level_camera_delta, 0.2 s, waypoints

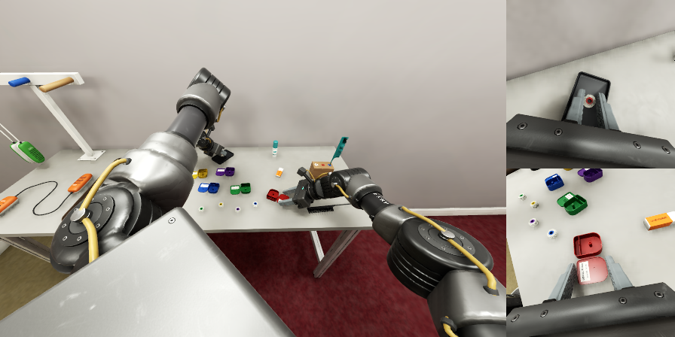R 129 562 440, -67 68 30, 41 0 91, 51. L -165 541 726, 37 75 55, 83 0 -56, 21. Camera 577, 0 67 74, 100 0 0

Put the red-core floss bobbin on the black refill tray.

R500501500500500500496 L500509499500500500498
